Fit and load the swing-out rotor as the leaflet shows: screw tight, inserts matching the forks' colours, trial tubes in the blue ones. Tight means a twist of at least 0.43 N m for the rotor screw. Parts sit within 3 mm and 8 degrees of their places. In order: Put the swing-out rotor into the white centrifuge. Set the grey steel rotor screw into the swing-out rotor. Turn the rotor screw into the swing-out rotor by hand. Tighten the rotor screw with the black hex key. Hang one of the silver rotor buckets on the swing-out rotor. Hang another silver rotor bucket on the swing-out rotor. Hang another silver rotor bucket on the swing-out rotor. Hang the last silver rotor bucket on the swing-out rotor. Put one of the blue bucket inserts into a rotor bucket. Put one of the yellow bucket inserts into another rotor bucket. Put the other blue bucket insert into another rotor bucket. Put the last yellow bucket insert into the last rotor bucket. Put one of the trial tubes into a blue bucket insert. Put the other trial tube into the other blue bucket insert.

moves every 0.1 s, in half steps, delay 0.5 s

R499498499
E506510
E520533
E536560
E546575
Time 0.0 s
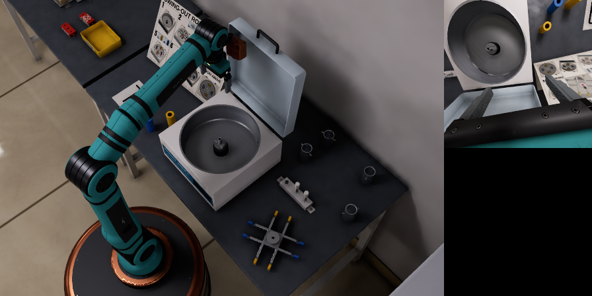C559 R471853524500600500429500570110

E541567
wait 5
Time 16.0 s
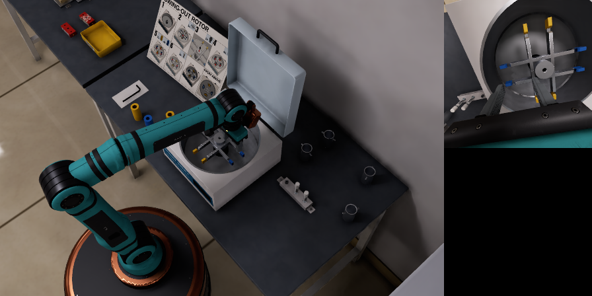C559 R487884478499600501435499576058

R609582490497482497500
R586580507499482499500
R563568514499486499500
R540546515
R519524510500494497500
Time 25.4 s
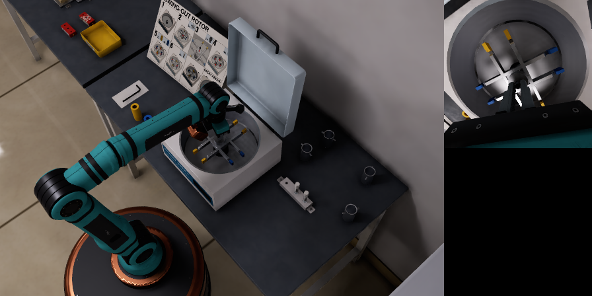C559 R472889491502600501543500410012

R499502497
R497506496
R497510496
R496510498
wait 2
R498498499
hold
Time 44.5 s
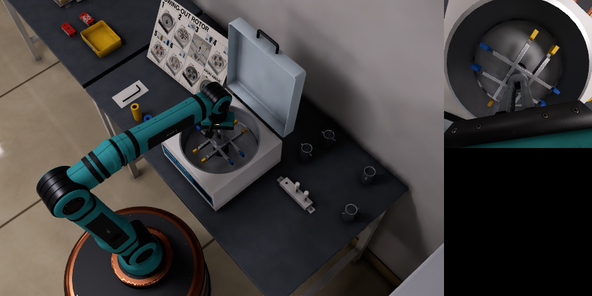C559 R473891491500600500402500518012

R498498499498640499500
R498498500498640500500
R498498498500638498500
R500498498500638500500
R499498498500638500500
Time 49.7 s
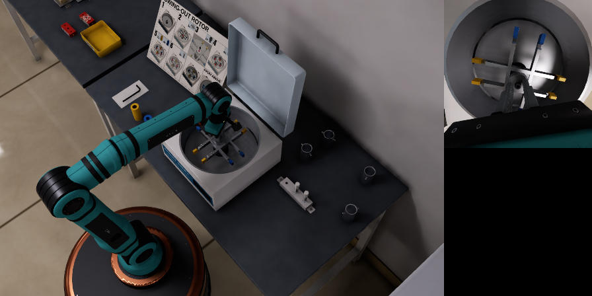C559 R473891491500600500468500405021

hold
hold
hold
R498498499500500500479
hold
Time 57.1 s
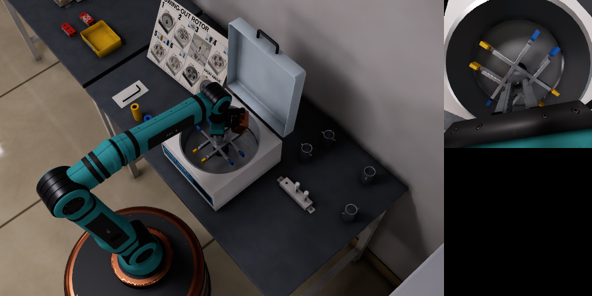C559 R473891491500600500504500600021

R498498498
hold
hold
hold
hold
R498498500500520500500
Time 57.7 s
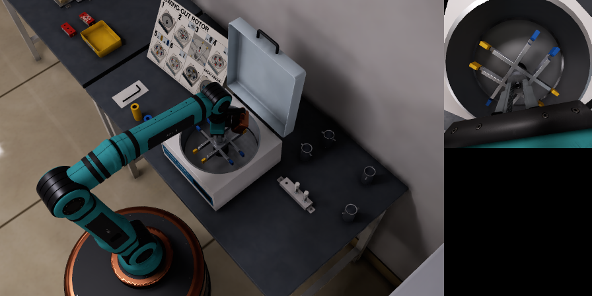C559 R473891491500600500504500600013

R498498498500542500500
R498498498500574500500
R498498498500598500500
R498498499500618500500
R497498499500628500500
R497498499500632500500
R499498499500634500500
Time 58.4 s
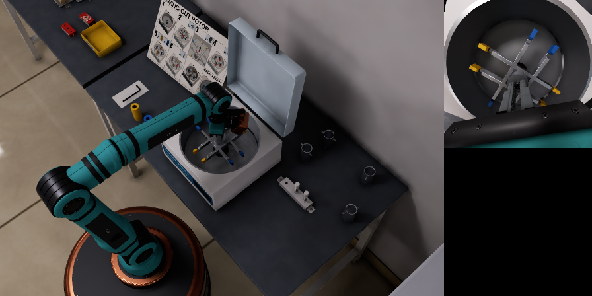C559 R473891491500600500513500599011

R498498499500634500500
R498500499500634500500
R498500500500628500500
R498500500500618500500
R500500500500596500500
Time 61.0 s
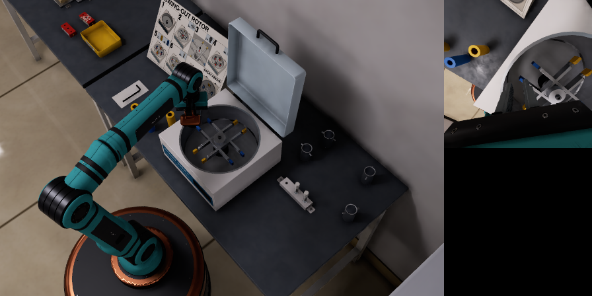C559 R447886510501600499599499511021

R366530599503386503500
R367534596502388503500
R368540595502388504500
R369548593500390502500
R374556592500392502500
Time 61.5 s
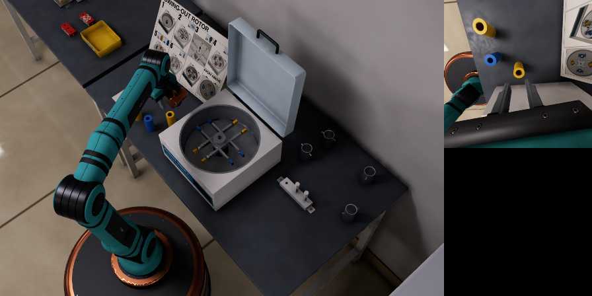C559 R419891531501600499560500580030

R383568585502402502500
R398578573501416502500
R426576551501438503500
R454566531502462501500
R480542515502482501500
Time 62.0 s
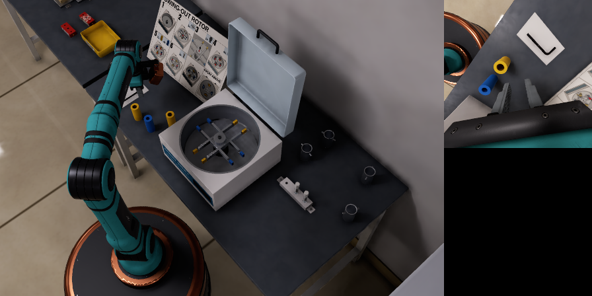C559 R392899551501600499482501598030

hold
R499504502502498501500
R500498497
R500498497
hold
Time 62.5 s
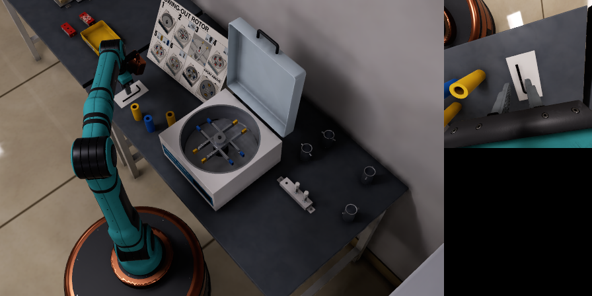C559 R375914564501600499437501578030

hold
hold
hold
hold
R503520497
R503544497
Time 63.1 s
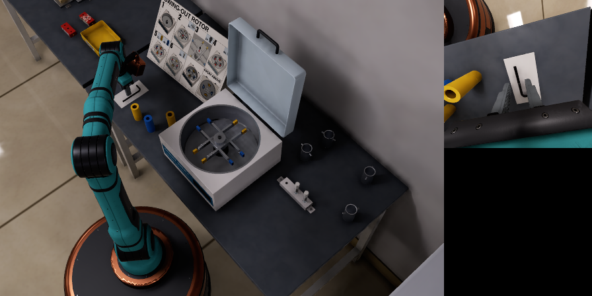C559 R374916564500600500436500577030

R503558497
R501552498
R503532497
hold
hold
R500498497
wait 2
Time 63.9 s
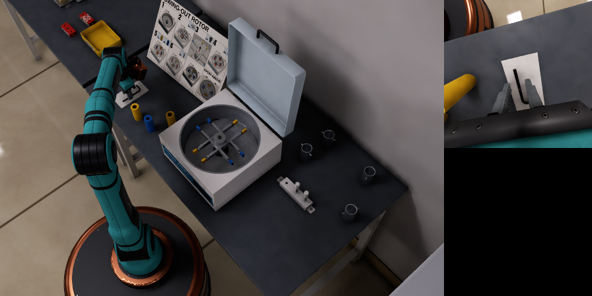C559 R374924564500600500436500577030

R500500497
R500502497
R500506497
R498508499
R498508499
R500498497
hold
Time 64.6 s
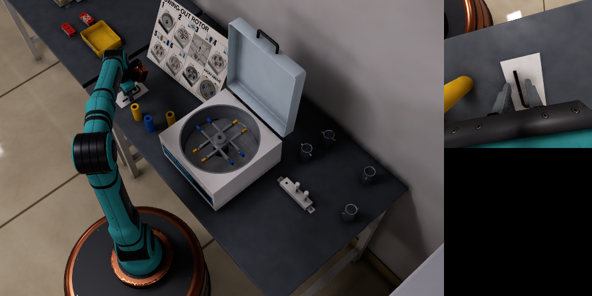C559 R375926564500600500436500577030

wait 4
R500498497500500500470
hold
R501498498
hold
hold
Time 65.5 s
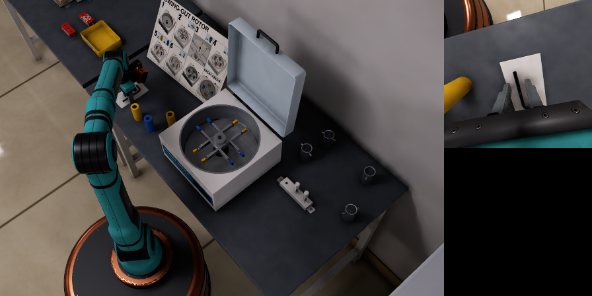C559 R375927564500600500436500577030

hold
R500474497
R505446494498498499500
R516408484495494496500
R532384472491490492500
R554376452486484488500
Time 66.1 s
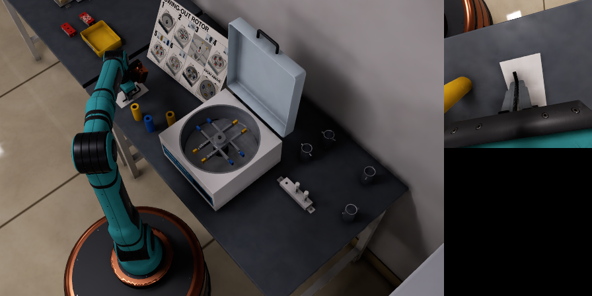C559 R375927564500600500436500577006

R577380432483480483500
R597398416479476478500
R610412406479474476500
R619430401478472474500
R623442395478472472500
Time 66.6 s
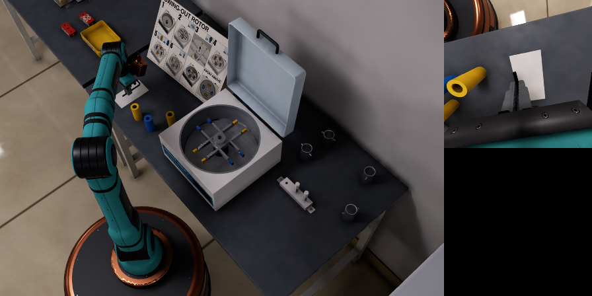C559 R378913562503600497433504574006

R627452393479470471500
R629460392480470470500
R631466394481470469500
R632470393483472468500
R631474393484472468500
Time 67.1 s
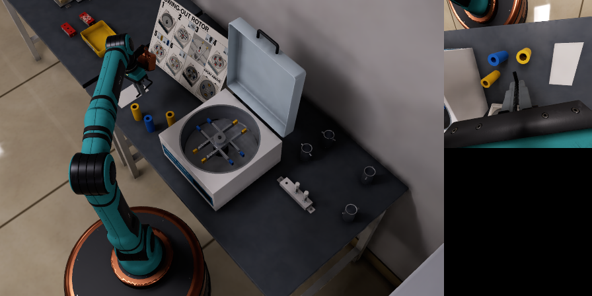C559 R399894544519597486423524559006

R630476394486472467500
R632478394489470466500
R632480394490470465500
R630480396492470465500
R629482396491470465500
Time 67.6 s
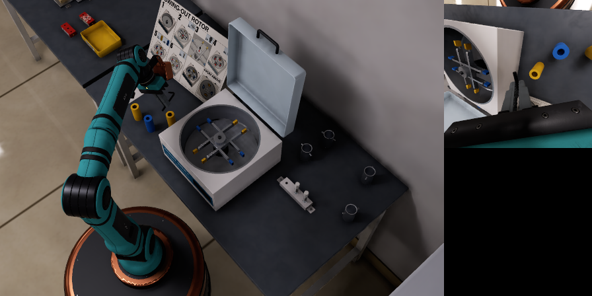C559 R426886523542588479420547538006

R630482398492470465500
R627484399494472464500
R619488405496472466500
R609494414498474470500
R587502428497478474500
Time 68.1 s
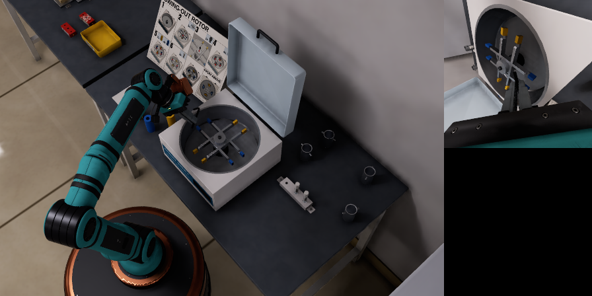C559 R453882501565575484428567518006

R565508446499484480500
R537510469
R518506486
R504502496500498498500
hold
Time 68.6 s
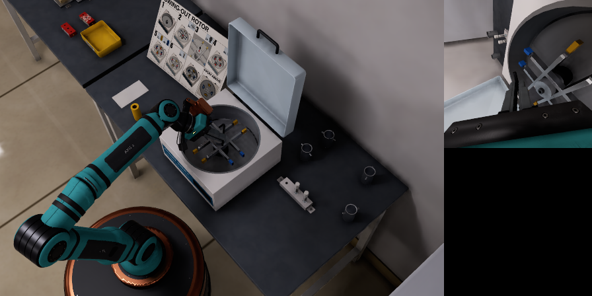C559 R479880481581558496442582503006

hold
hold
R500498500
hold
R500498502
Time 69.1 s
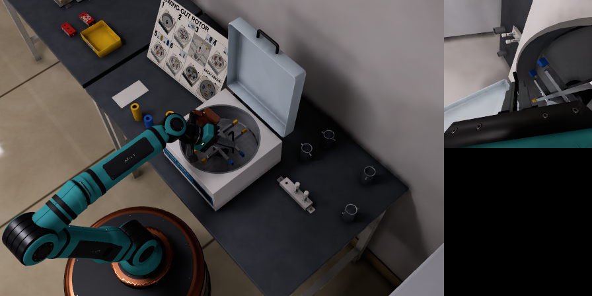C559 R486882476585552500448585500006

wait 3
R498516498
R496530498
R490532498
R484520498
R480504498
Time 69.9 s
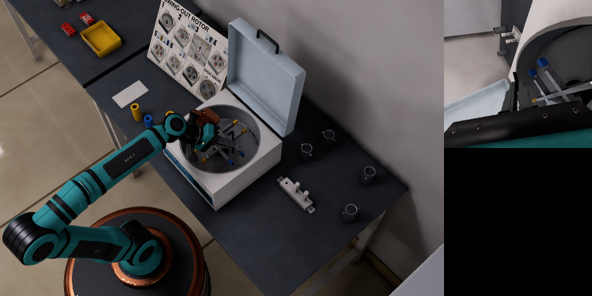C559 R486882476585552500448585499006

R480496500
R482494500
R482494500
R482496500
R482496500
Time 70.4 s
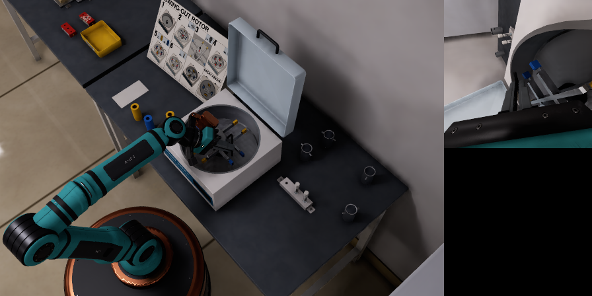C559 R484886476586552500448586499006

hold
hold
hold
hold
R502480500
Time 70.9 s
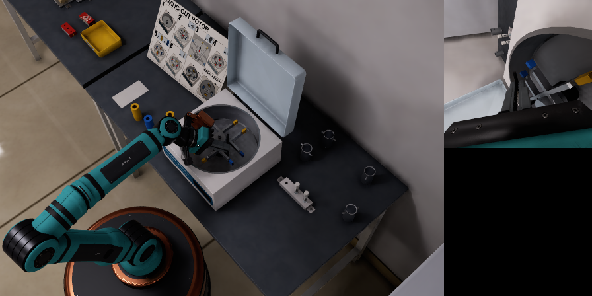C559 R480886476585552501448585499005

R502466500500500498500
R490458500502498496500
R474464500502494494500
R464476499504492494500
R464490499504492494500
R474504499
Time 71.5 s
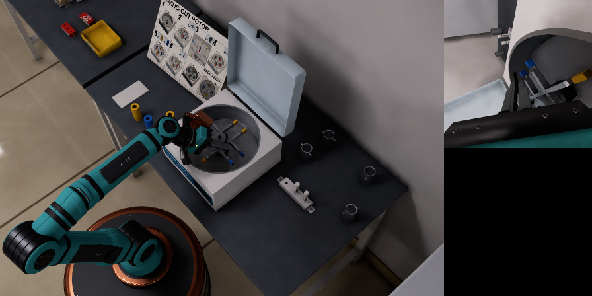C559 R480884476585552500448585499005

R486512502
hold
hold
hold
hold
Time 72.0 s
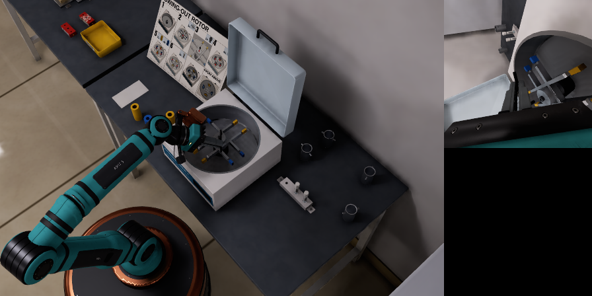C559 R475879476587549505451587499005

hold
R498500498498502502500
R498500498498502504500
R500500500498502506500
R500498500498502506500
R500498500498504506500
R498500500498504506500
R500500500498504506500
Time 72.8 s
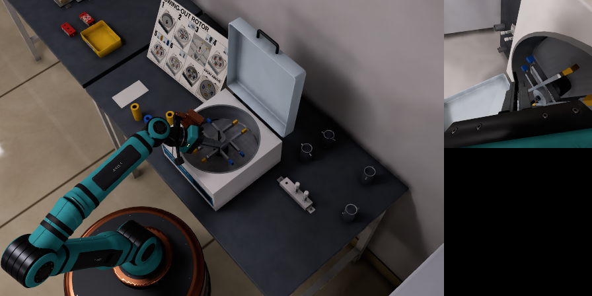C559 R473881476587548505452587499005

R500500500498502506500
hold
hold
R498498500500502502500
hold
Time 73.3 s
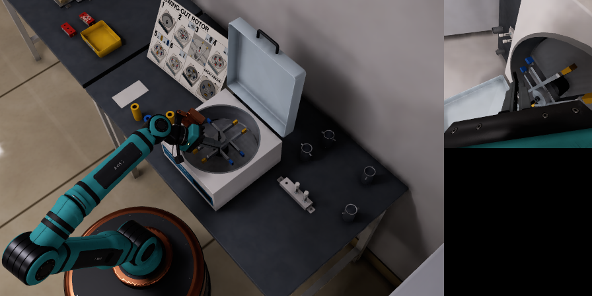C559 R473881476585552503448585499005

hold
R500498498500500500500
hold
hold
R498498500500500498500
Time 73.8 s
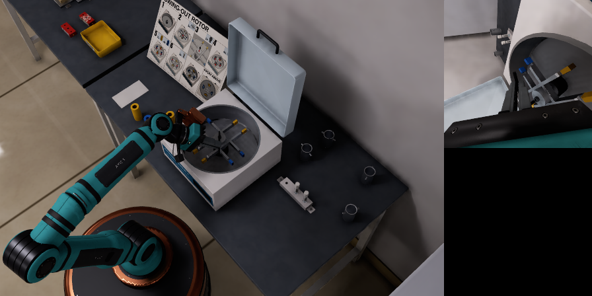C559 R473881476584555501445584498005

R498498500500500496500
R498500500500502494500
R500500500500502494500
R500500500500502494500
R500498500500502494500
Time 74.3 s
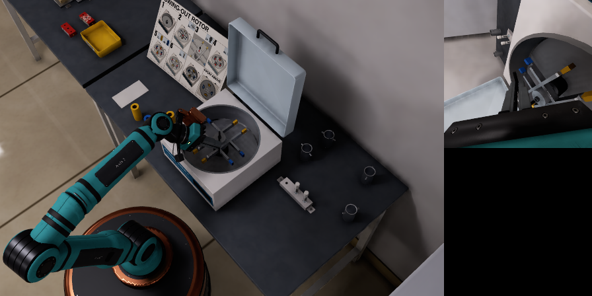C559 R474881476583555501445583499005

R498498498500502494500
R498498498500502494500
R498500498498502494500
R500500500500502494500
hold
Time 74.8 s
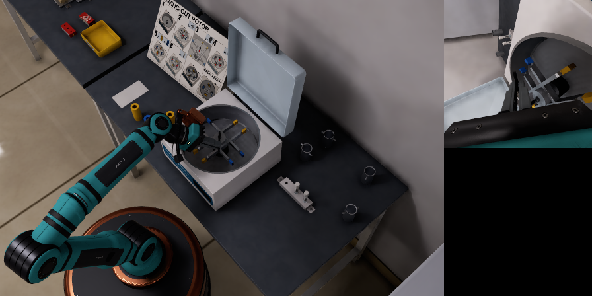C559 R473881476585552500448585499005

hold
R498498500
hold
hold
hold
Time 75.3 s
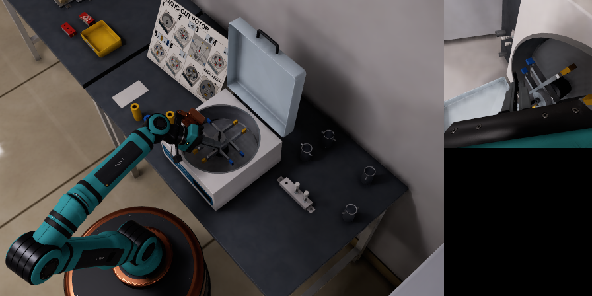C559 R473881476587549498451587500005

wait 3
R496500498
hold
R494500498
R494498500
R494500500
hold
R498504500
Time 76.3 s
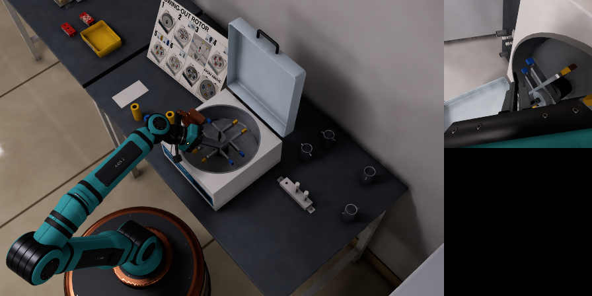C559 R473881476588548498452588500005

R498506500
R498508500
R498508500
R498508500
hold
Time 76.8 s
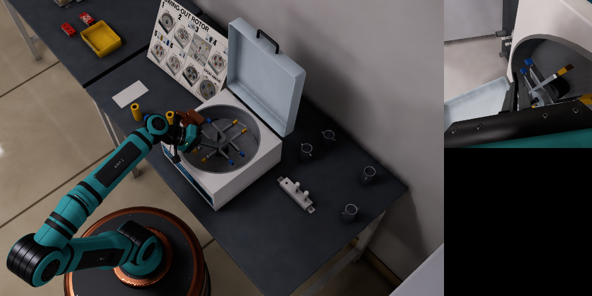C559 R472881476588548498452588500005

hold
hold
R494500500498510500500
R488500500498520500500
R484500500498528500500
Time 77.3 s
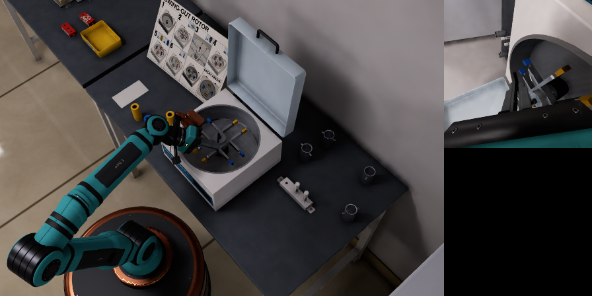C559 R472883476588547498453588501005

R480500503500528502500
R480500504500528502500
R480500505500528502500
R481500505500526502500
R480500504500524502500
R483500504500522502500
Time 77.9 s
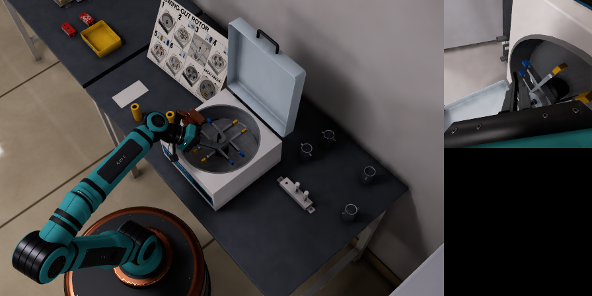C559 R471883476588547490453588504005

R483500505501520502500
R483500505501520502500
R483500506501518502500
R483500506503518501500
R485500506503516501500
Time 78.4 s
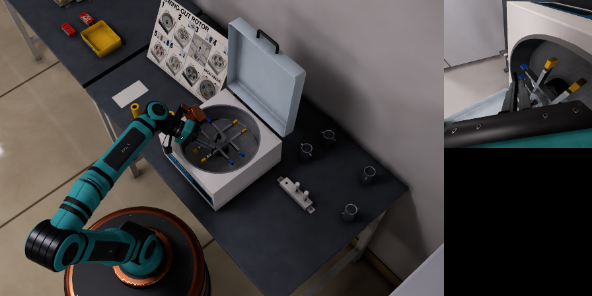C559 R469883476584547473455588513005

hold
hold
hold
R491500504503496501500
R495500503503488501500
